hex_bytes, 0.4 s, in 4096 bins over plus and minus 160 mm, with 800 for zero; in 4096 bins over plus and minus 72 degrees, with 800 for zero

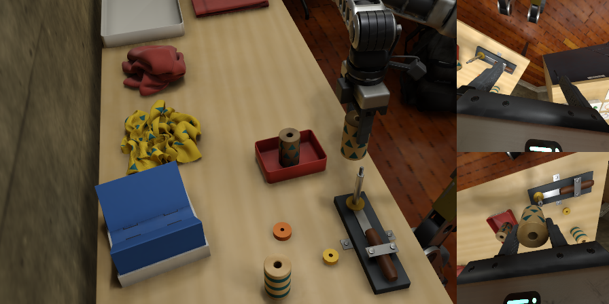R 200 615 663, 0 100 0, 15 0 -99, 49. L 450 493 457, 0 100 0, 47 0 -88, 110. Base. Camera 846, -5 71 71, 100 7 0

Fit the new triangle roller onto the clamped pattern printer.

89490C86E8027F87C3A62800800800800800800000800800800
